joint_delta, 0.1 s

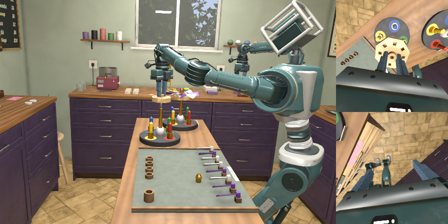R joints -22 128 34 113 -55 83 -141, 383 -291 1139, 0 0 -100, 0 -100 0, 110. L joints 104 41 -88 69 96 -104 22, 553 290 1119, -1 0 -100, -14 -99 0, 23. Torso joints 419. Base. Camera -249 1377 1368, 56 -80 -24, -81 -58 4

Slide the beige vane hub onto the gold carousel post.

L481508499515493518505477 B500500500
